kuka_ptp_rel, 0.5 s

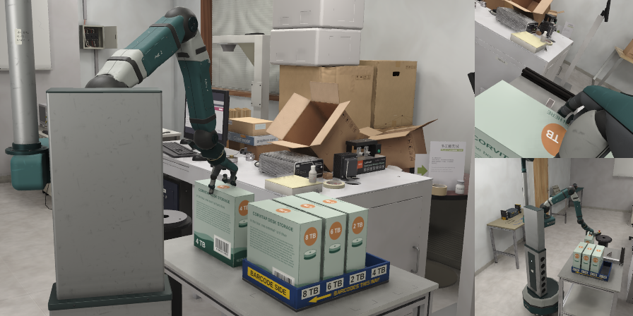R joints 46 50 116 -26 26, 453 -368 237, 26 12 -96, 39 -92 0, 48, tips 14 4 125, 14 91 126, 7 43 65. Torso joints 856. Base. Camera -1323 -18 696, 96 -22 -19, -22 -98 1

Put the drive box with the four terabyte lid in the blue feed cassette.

PTP_REL {A1 0.48, A2 -12.23, A3 3.06, A4 9.21, A5 -0.37}
GRIP(33.7)
SET_middle({middle_x 0.0, middle_y 1.0, middle_z -1.5})
